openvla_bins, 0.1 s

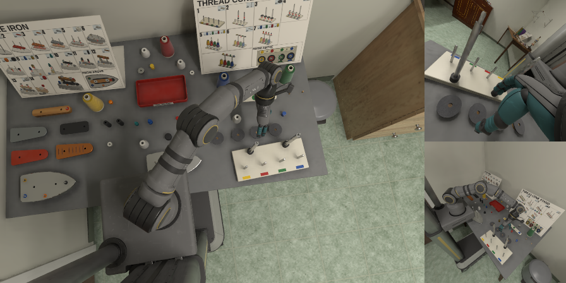R 187 -64 1025, 13 23 97, -22 96 -20, 70, tips 13 -2 104, 17 80 105, 4 80 105. Base. Camera 1095, 0 -20 -98

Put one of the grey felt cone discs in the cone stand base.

128 131 138 130 125 128 222 128 128 128 128 128 128 128 128 128 128 128 128
